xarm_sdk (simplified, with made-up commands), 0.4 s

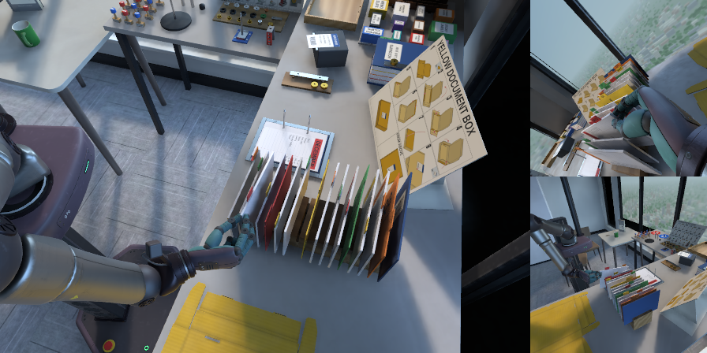R 510 -7 201, 36 92 -14, 93 -36 0, 0, tips 15 41 123, 22 54 125, 6 55 124, -9 41 58, -21 38 54. Base. Camera 589 -329 882, -4 54 -84, 100 5 -2
arm.set_servo_cartesian([509.7, -7.4, 201.1, 178.3, -81.7, 70.7])
arm.set_gripper_position(0)
arm.move_thumb(14.7, 40.7, 123.4)
arm.move_index(21.9, 54.1, 125.3)
arm.move_middle(5.7, 54.6, 124.1)
arm.move_ring(-9.5, 41.1, 57.6)
arm.move_little(-20.6, 38.1, 54.2)
base.move(0.0, 0.0, 0.0)

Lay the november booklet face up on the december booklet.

arm.set_servo_cartesian([509.2, -6.4, 309.0, 196.2, -83.2, 52.6])
arm.move_thumb(21.0, 76.4, 103.0)
arm.move_index(19.3, 34.2, 115.4)
arm.move_middle(4.9, 37.8, 114.6)
arm.move_ring(-9.6, 41.2, 57.0)
arm.move_little(-20.0, 38.2, 54.6)
base.move(-0.1, 0.1, 0.0)
